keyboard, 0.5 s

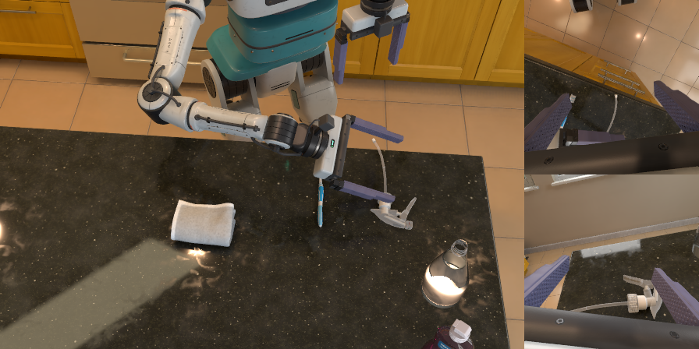R 273 1144 890, 93 37 -8, -20 30 -93, 128. L 224 1039 1088, 0 100 0, 90 0 44, 128. Camera 2158, 0 80 61, 100 0 0

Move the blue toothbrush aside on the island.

R> a33 f36 s15 i26 e15 j26
